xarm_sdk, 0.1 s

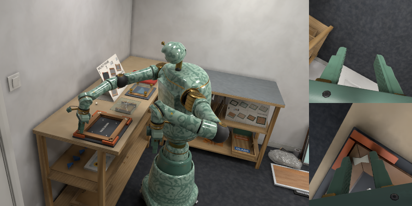R 667 -66 46, 16 3 -99, 15 -99 0, 30. L 371 410 208, 1 0 -100, 25 97 0, 46. Base. Camera 800 1340 978, -36 -81 -46, -93 35 9
right.set_servo_cartesian([666.6, -65.5, 45.5, -179.8, -9.6, 8.5])
right.set_gripper_position(232)
left.set_servo_cartesian([371.0, 409.8, 208.4, 179.8, 0.5, 165.8])
left.set_gripper_position(355)
base.move(0.0, 0.0, 0.0)

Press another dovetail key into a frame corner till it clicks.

right.set_servo_cartesian([666.6, -65.8, 50.4, -179.8, -9.6, 8.5])
left.set_servo_cartesian([371.1, 409.7, 208.4, 179.7, 0.5, 165.8])
